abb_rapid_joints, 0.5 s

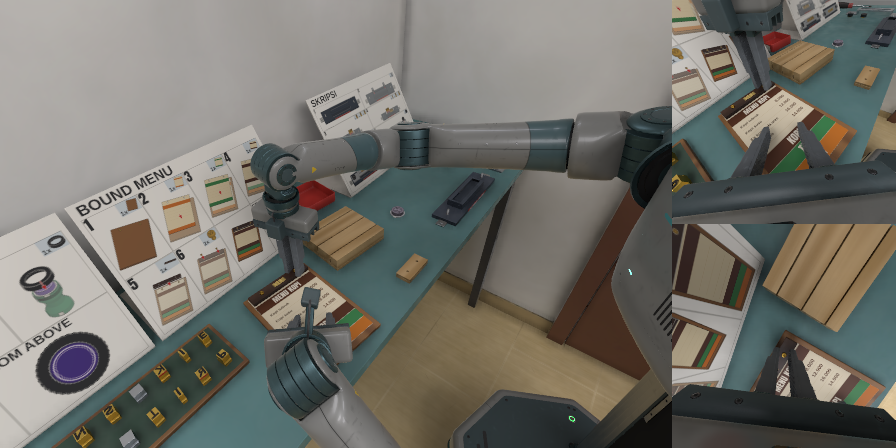R joints 77 23 -68 76 -106 103 155, 712 -145 883, 0 0 -100, -97 26 0, 17. L joints 36 7 -17 104 -122 95 -33, 637 -15 879, 19 -75 -64, -97 -24 0, 50. Torso joints 642. Base. Camera 489 380 1454, 17 -76 -63, -98 -18 -5
T_ROB_R: MoveAbsJ [77.2,22.7,-68.5,76.4,-105.9,102.7,154.9], vmax, fine, tool0;
T_ROB_R: g_MoveTo 16.8;
T_ROB_L: MoveAbsJ [35.9,6.9,-17.1,103.6,-121.8,95.5,-33.3], vmax, fine, tool0;
T_ROB_L: g_MoveTo 50.3;
Set_torso [642.3];
Set_base [0.0,0.0,0.0];

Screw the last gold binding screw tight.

T_ROB_R: MoveAbsJ [78.9,23.4,-71.8,76.9,-103.8,100.5,114.2], vmax, fine, tool0;
T_ROB_L: MoveAbsJ [35.9,6.9,-17.1,103.5,-121.9,95.4,-33.4], vmax, fine, tool0;
Set_base [0.0,0.1,0.0];
